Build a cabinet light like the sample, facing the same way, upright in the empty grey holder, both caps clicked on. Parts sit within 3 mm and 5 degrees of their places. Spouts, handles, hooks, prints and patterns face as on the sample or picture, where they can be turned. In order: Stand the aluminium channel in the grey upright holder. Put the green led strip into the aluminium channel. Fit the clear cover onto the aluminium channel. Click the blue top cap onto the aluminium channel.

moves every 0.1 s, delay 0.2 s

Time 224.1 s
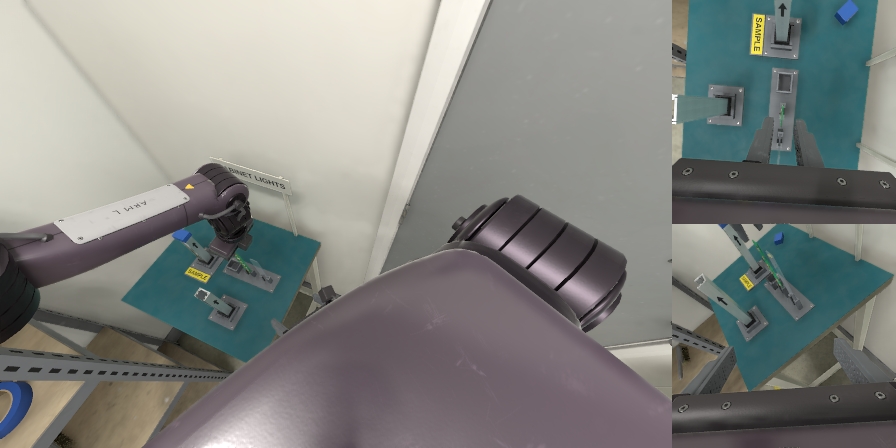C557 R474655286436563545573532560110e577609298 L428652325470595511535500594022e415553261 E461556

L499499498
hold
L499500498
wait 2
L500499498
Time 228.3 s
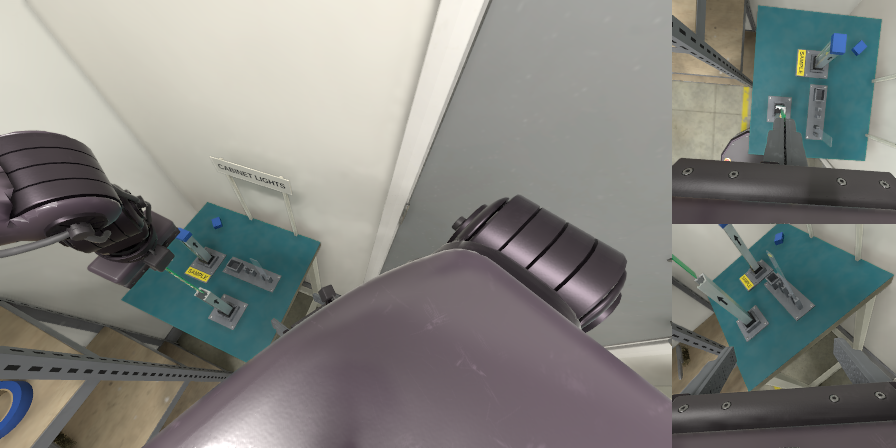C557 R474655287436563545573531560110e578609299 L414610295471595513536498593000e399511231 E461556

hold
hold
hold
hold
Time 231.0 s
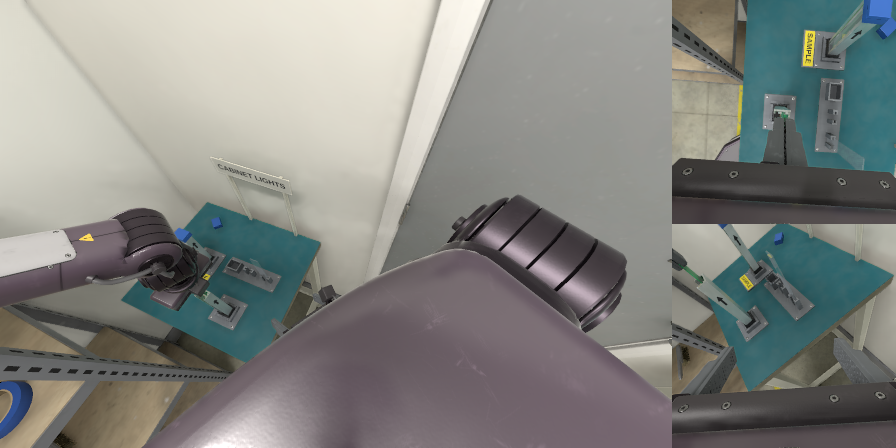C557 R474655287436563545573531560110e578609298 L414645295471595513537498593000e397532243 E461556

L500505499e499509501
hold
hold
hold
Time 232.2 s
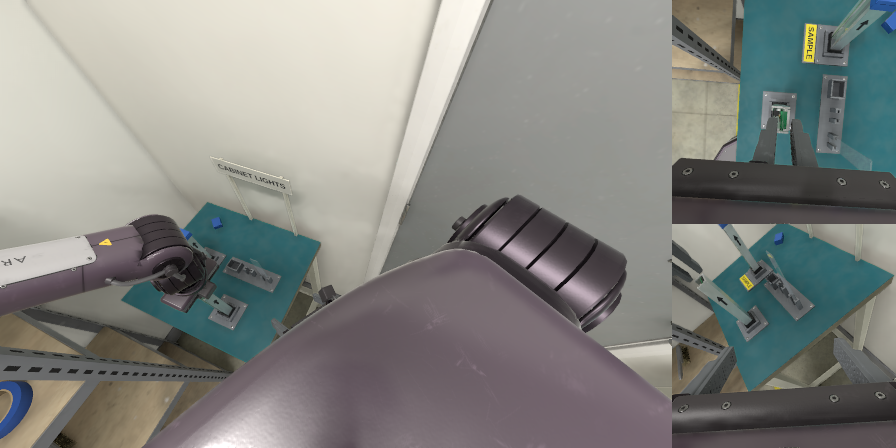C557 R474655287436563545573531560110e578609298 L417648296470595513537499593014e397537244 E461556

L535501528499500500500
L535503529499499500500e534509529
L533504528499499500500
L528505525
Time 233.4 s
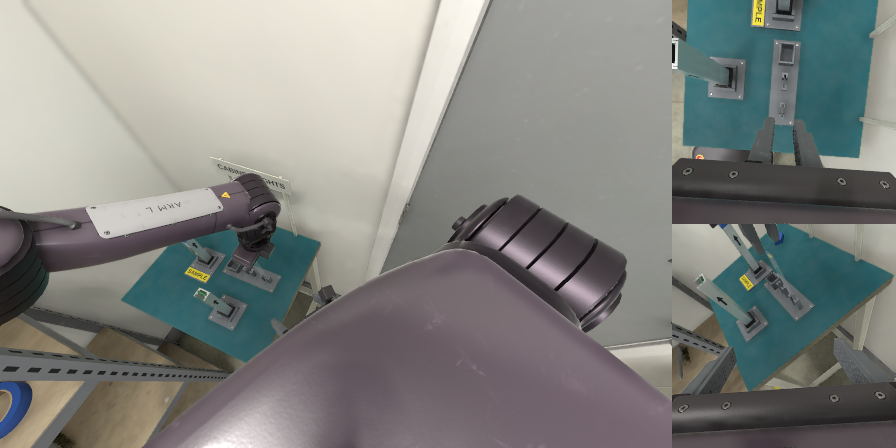C557 R474655287436563545573532560110e577609298 L443652320470595511536500593020e422546265 E461556

L495513498e494514498
L495511499500500500500e495515498
L497506499e498509499
hold
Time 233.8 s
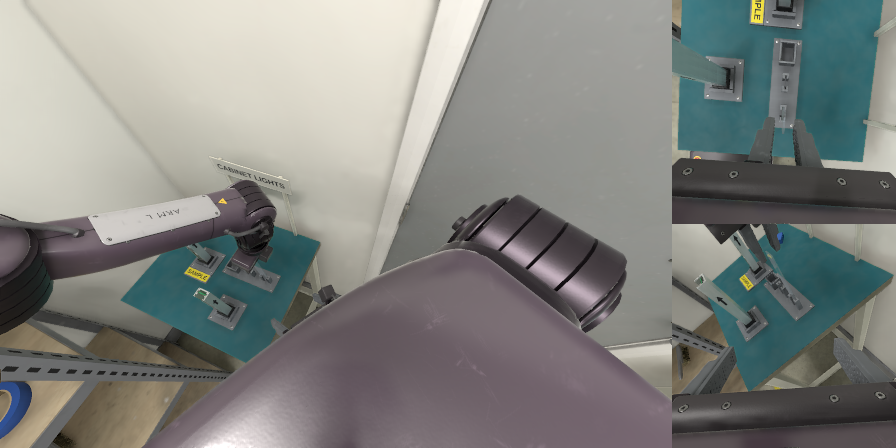C557 R474655287436563545573532560110e577609298 L441656319471595512536499593020e420549265 E461556

hold
L500499498500500500480
hold
hold
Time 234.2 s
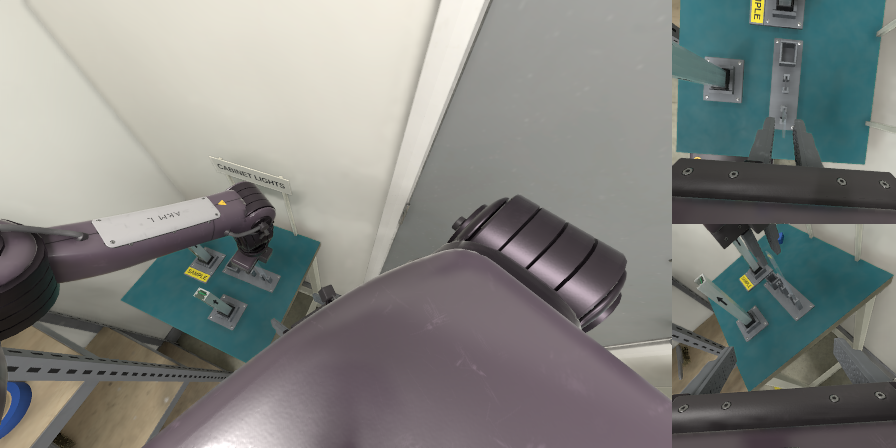C557 R474655287436563545573532560110e577609298 L440657319471595511536500593020e420551265 E461556

L500499499
hold
hold
hold
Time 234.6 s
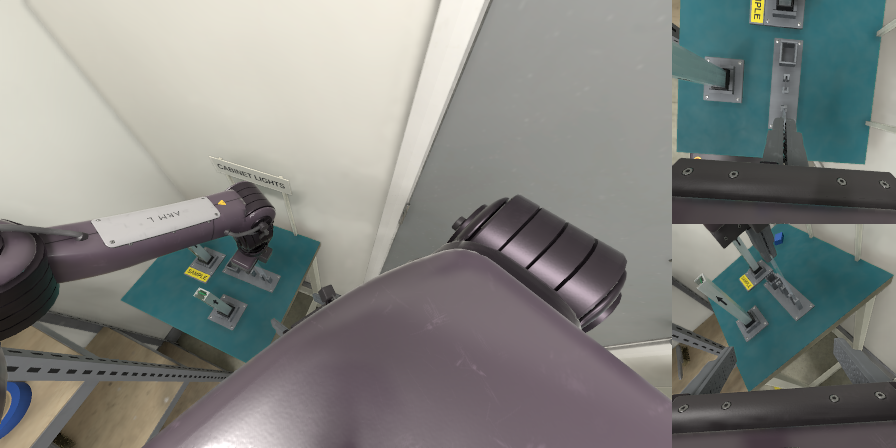C557 R474655287436563545573532560110e577609298 L440657320471595511536500593001e420551265 E461556

hold
L499490498
L499479498
L500465498
L499453497
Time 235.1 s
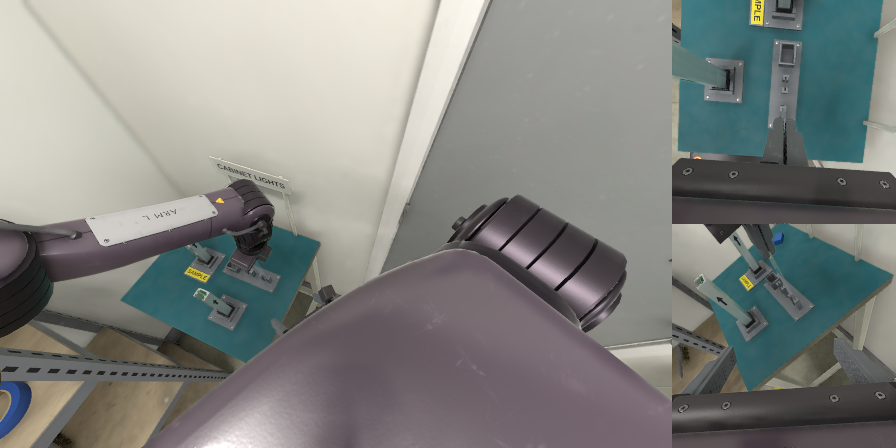C557 R474655287436563545573532560110e577609298 L440654320471595512536499593001e420550264 E461556

L497448495e494464492
L493447492e498452489
L488450486e499445483
L482454481e493451476
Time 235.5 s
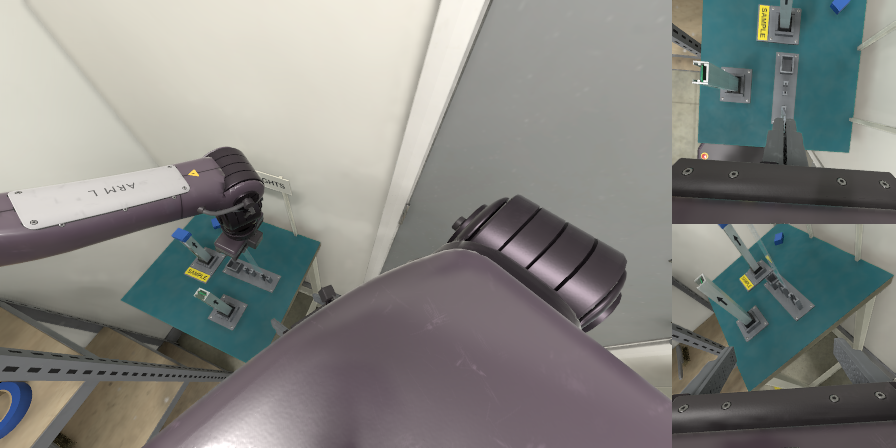C557 R474655286436563545573532560110e577609298 L439634318471595512536499593001e416538261 E461556

L475462474e480466469
L469470469e477471464
L465477466501500500500e479472461
L465483465e477480459
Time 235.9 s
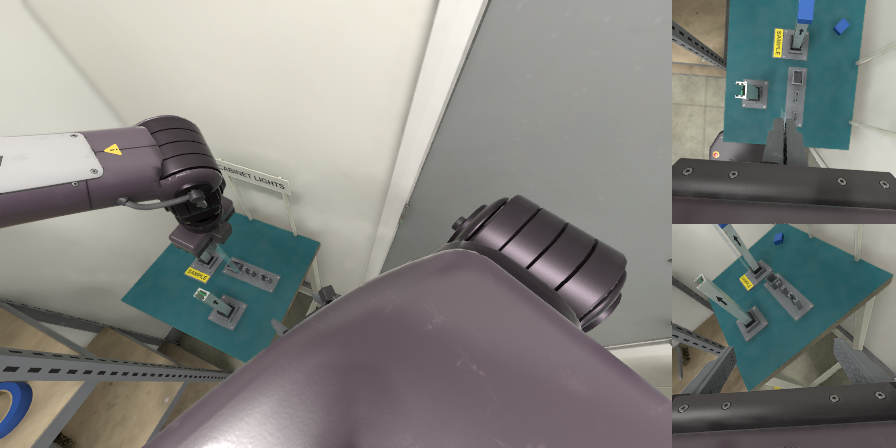C557 R473655287436563545573532560110e577609298 L432617311471595512536500593001e411517251 E461556

L470489468e478491464
L476495474e482497472
L485503485e489501485
L494508494
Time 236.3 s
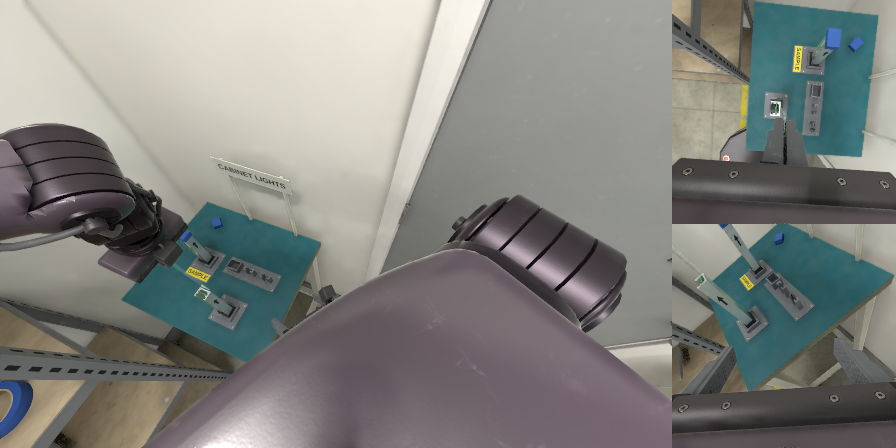C557 R474655287436563545573531560110e578609299 L416609296471595513536498593001e403508233 E461556

L499507498
hold
hold
hold
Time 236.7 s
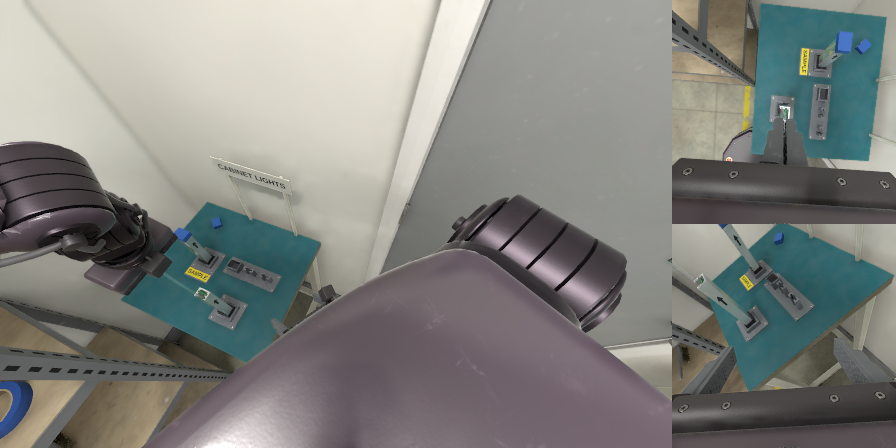C557 R474655287436563545573532560110e578609298 L413612293471595512536499593001e399509229 E461556

hold
hold
hold
hold
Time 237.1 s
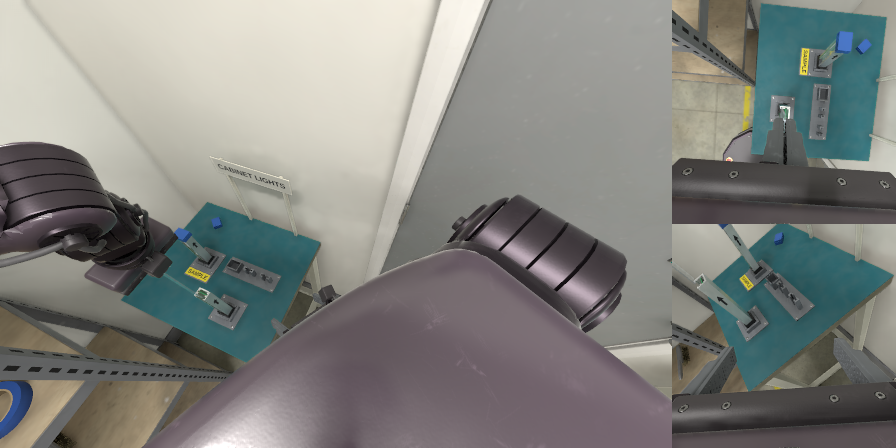C557 R474655287436563545573532560110e578609298 L413612293471595512536499593001e399509229 E461556

hold
L501500499500500499500
L501501499
L501504499
L500506499
L500504499
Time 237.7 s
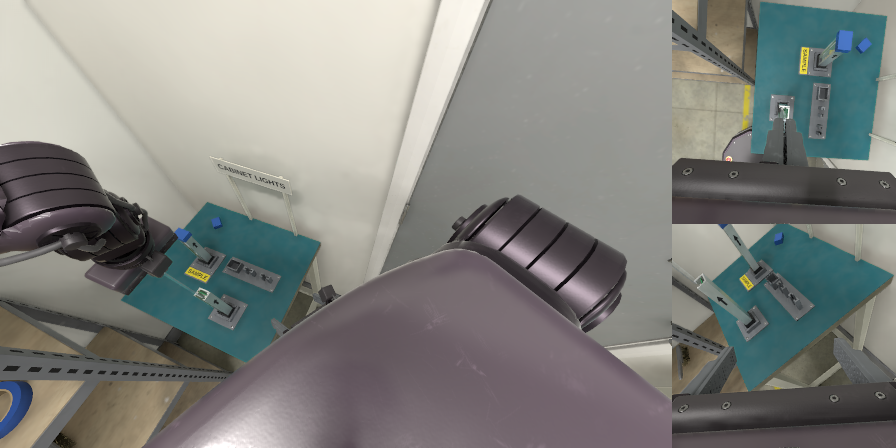C557 R474655287436563545573532560110e577609298 L413612293472595512536499593001e399510229 E461556

hold
hold
hold
hold
L501506499
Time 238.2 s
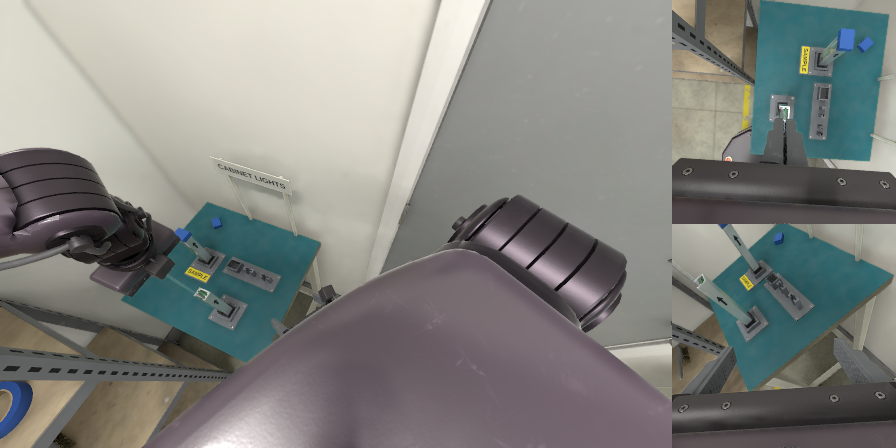C557 R474655287436563545573532560110e578609298 L413614293472595512536499593001e399511230 E461556

L501514499
L500524499
L500532499
L500537499
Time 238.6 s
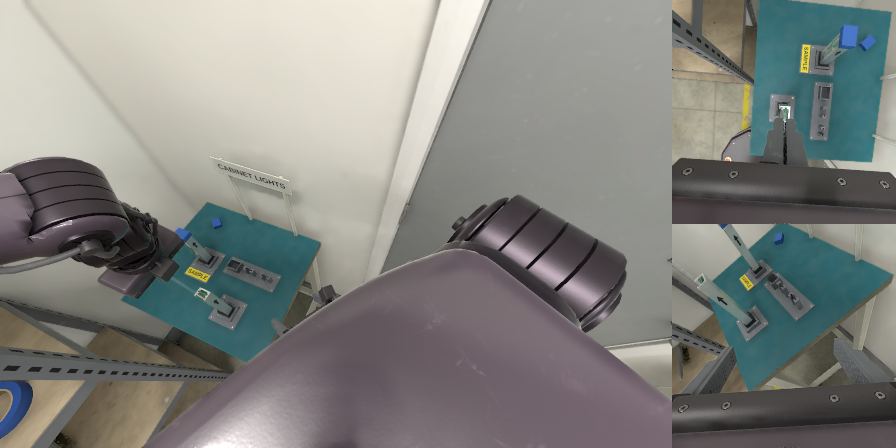C557 R474655287436563545573532560110e577609298 L413618293472595512536498593001e398512232 E461556

L500538499
L501539498e491535511
L501538498e488542507
L500534498e493534506
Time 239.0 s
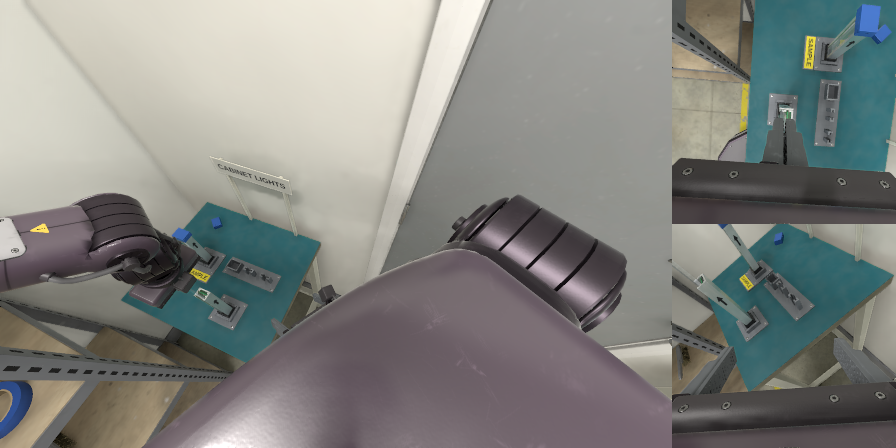C557 R474655287436563545573532560110e578609298 L413635293472595512536499593001e397522238 E461556

L500528499
L501519499
L501511499500501500513
L501505499
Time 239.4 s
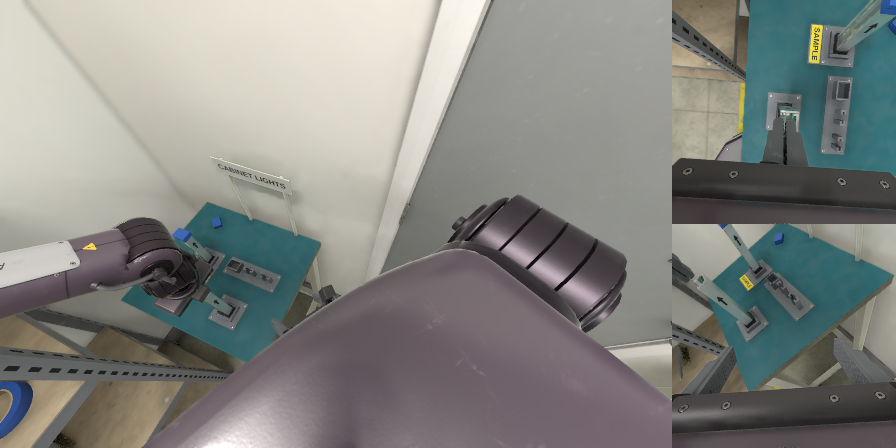C557 R474655287436563545573531560110e578609298 L414650293472595512536499593001e395536241 E461556

hold
hold
hold
hold
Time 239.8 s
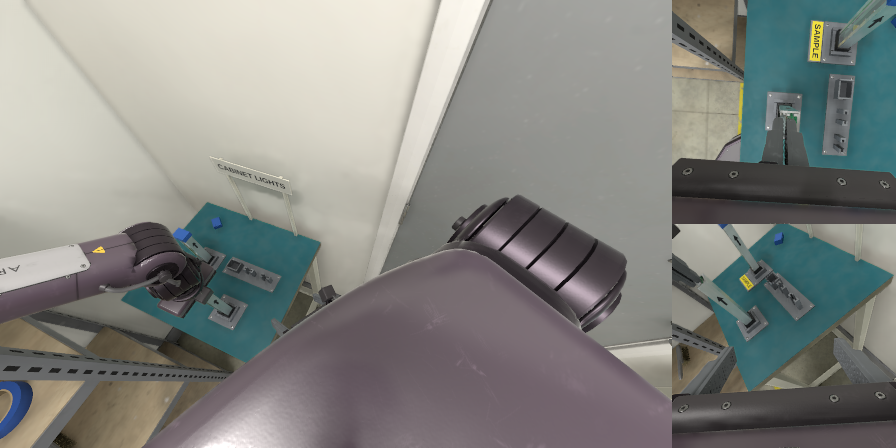C557 R474655287436563545573532560110e578609298 L414652293472595512537499593009e394539242 E461556

hold
hold
L499491497
L495483494501500500536
L485478486
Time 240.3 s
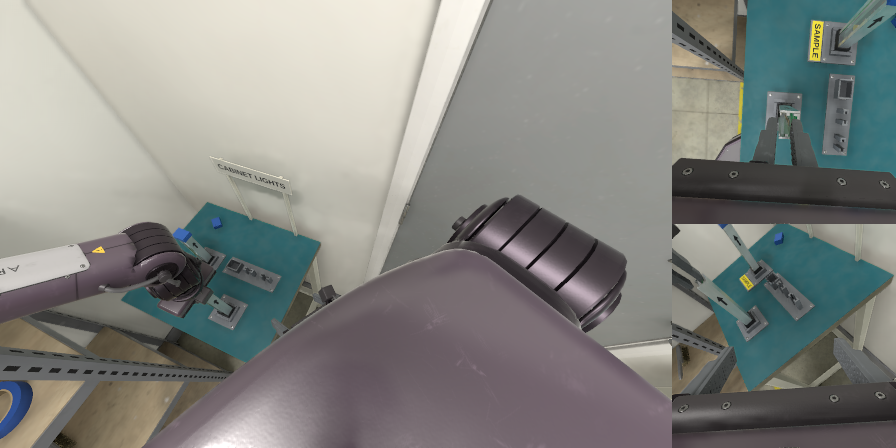C557 R474655287436563545573532560110e578609298 L414652293472595512537499593014e394538242 E461556

L475476476500501501500e481487464
L468476470500502501500e477491452
L464479468500503501500e477499445
L463482467500504501500e480505440
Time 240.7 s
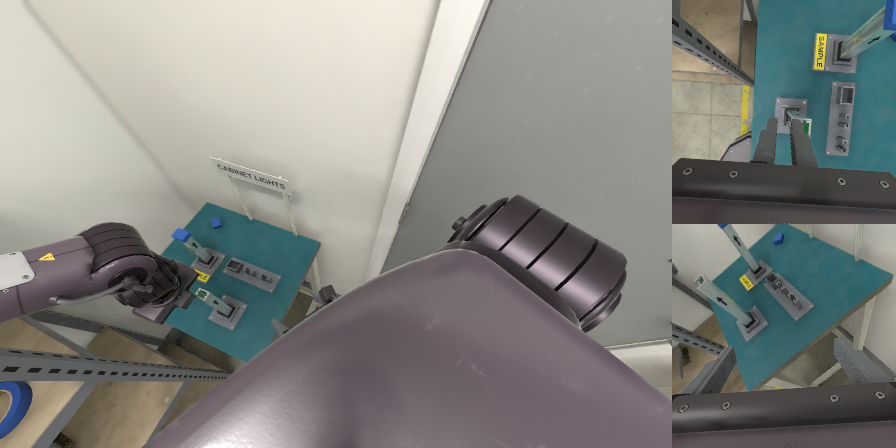C557 R474655287436563545573532560110e577609298 L407643287472595513538498593014e389533231 E461556

L464484467500504502500e486504440
L467486470e492507446
L472490474500501501500e496511453
L481496482
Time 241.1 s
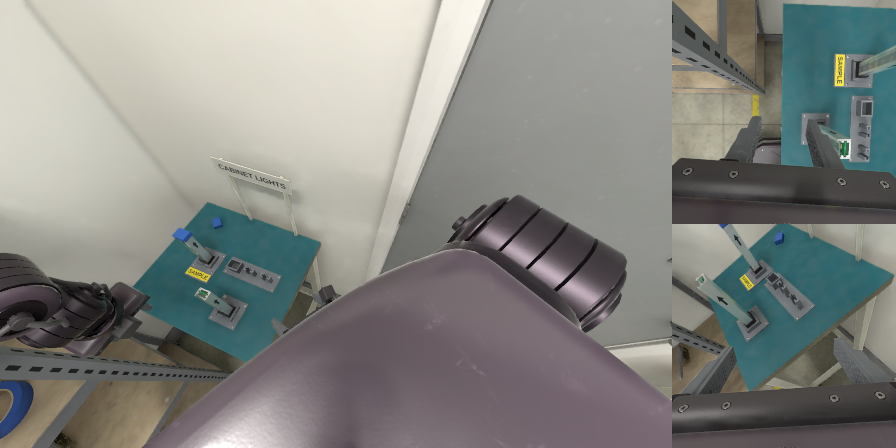C557 R474655287436563545573531560110e578609299 L393636275471595515542498591050e381533205 E461556

L488500489
L495501495
hold
hold
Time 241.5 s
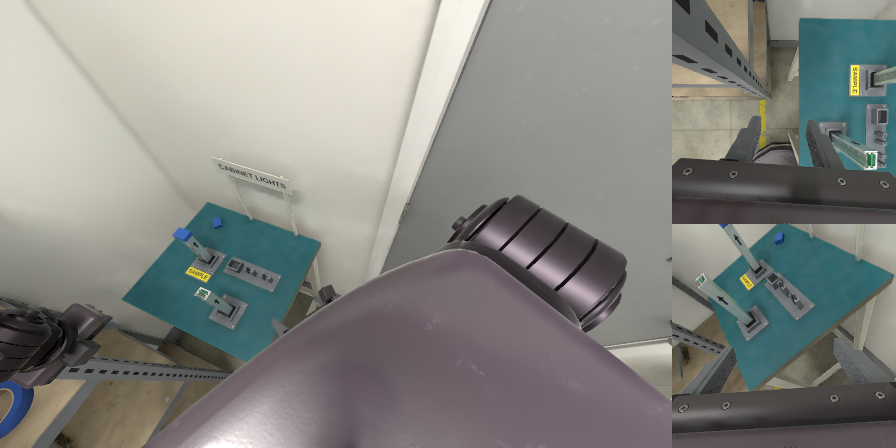C557 R474655287436563545573531560110e578609299 L382633265470594516544499590050e381537190 E461556

hold
hold
hold
L501499500
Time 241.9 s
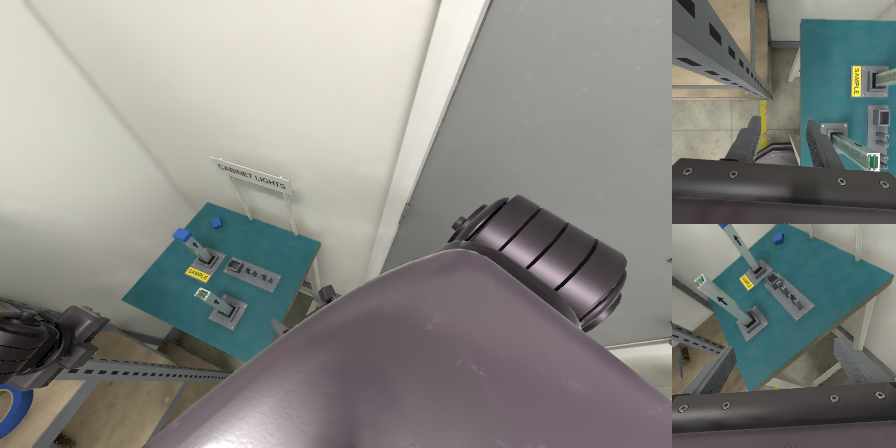C557 R474655287436563545573531560110e578609299 L381633264470594516544499590050e380537189 E461556

L502499501
hold
hold
hold
B501499497
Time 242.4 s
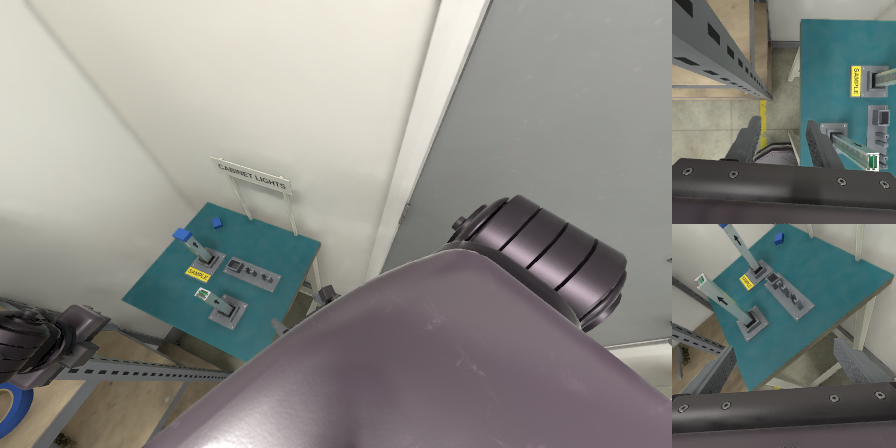C557 R474655287436563545573531560110e578609299 L382633264470594516544499590050e380537190 E461556

B504496487
B508491473
B512487459
B515483448
B518480439
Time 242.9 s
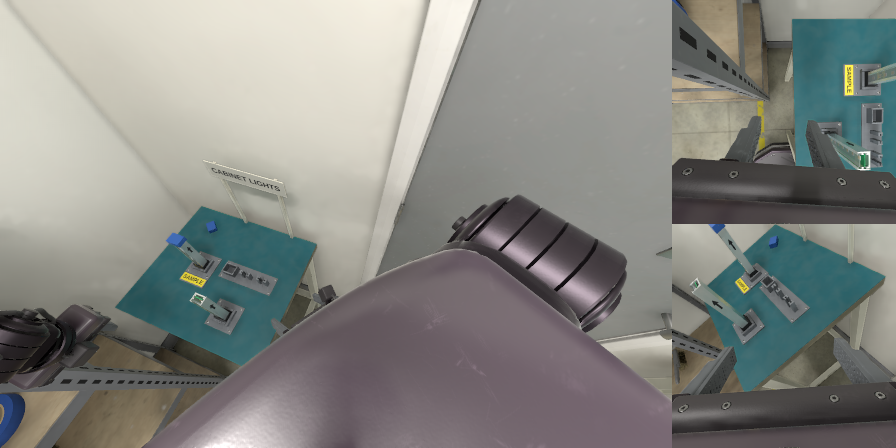C556 R474655288436563545574531560110e578609301 L382633265470594516544498590050e381537192 E461556

L502499500 B520477433
B520476429
B520477429
B519478431
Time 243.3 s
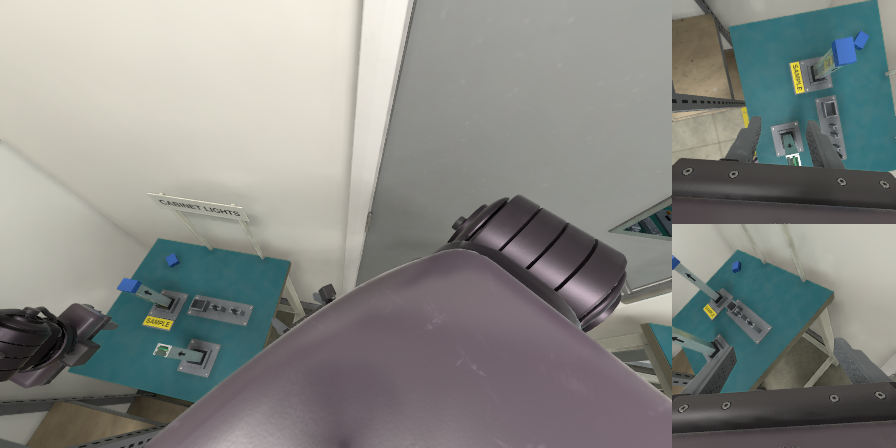C557 R474655287437563545574531560110e578609299 L382633265470594516544499590050e381537190 E461556

B518479436
B516482445
B513485455
B510489467
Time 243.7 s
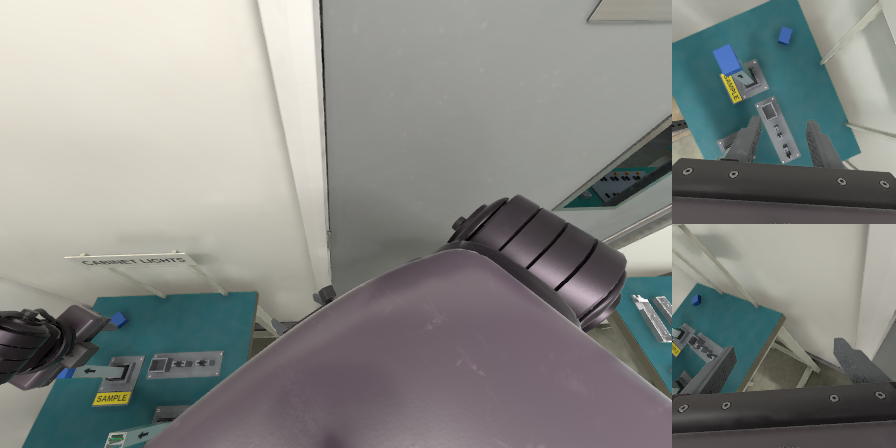C557 R474655287436563545573531560110e578609298 L382633264470594516544499590050e381537189 E461556

B506494480
hold
hold
hold
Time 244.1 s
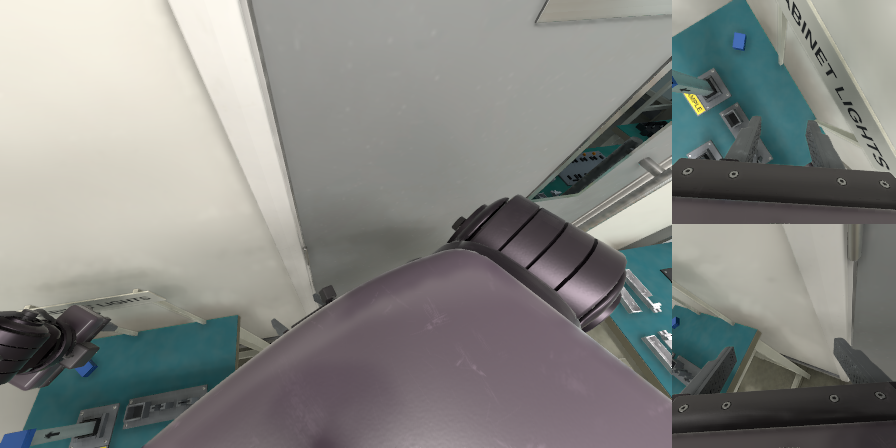C557 R474655286436563545573532560110e578609297 L382633264470594515544499590050e380537189 E461556

hold
hold
hold
hold
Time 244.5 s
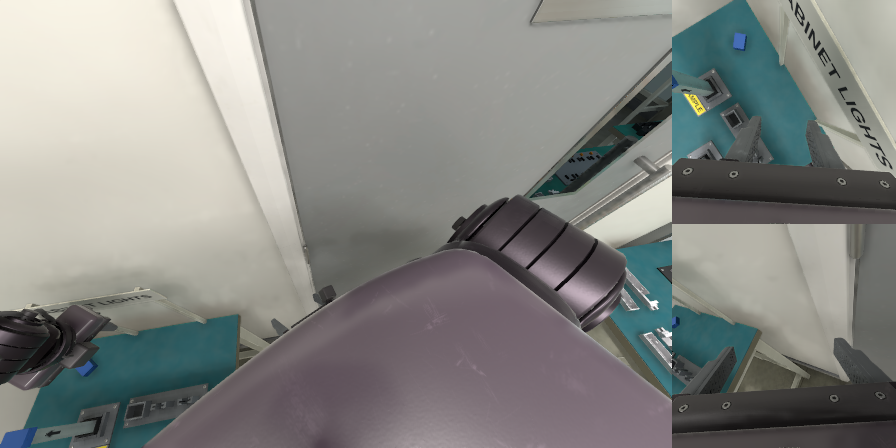C557 R474655287436563545573531560110e578609299 L382633265470594516544499590050e381537191 E461556

hold
hold
hold
E503500
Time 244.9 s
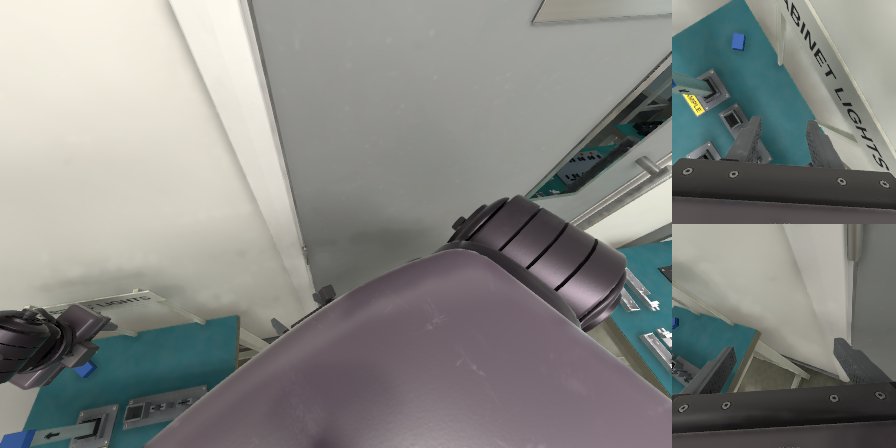C557 R474655287436563545573531560110e578609298 L382633264470594516544499590050e380537190 E461556

E519500
E545500
E577500
E606499
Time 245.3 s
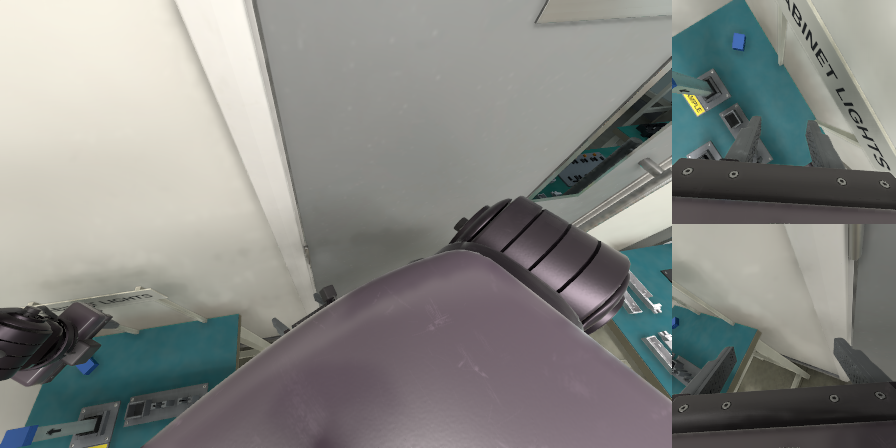C557 R475655287437563546575531559110e579609297 L382633267471594516546499589050e380537193 E462556

E630499
E646499
E652499
E648499
